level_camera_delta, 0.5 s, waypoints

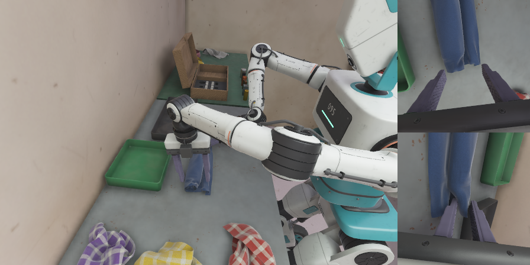R 30 591 745, -80 59 10, -59 -81 6, 26. L 10 552 514, 17 99 -2, 98 -17 -11, 75. Base. Camera 624, 2 58 81, 100 -4 0

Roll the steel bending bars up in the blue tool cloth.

R503495523499500498508 L500500500 B500500500
